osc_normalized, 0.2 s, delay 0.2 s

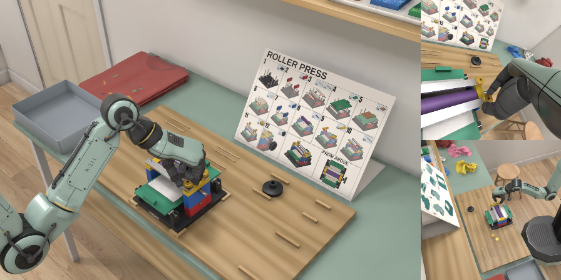R 562 8 154, 3 -2 -100, 85 -52 3, 10, tips 19 34 149, 21 73 150, 8 54 76, -14 52 67. Base. Camera 174 -765 965, 40 67 -62, 84 -54 -4

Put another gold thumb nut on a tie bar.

[0.000, 0.000, 0.000, 0.000, 0.000, 0.000, 0.75, -0.001, -0.025, 0.002, -0.004, 0.021, 0.002, 0.000, 0.000, 0.000, 0.000, 0.000, 0.000, 0.000, 0.000, 0.000]
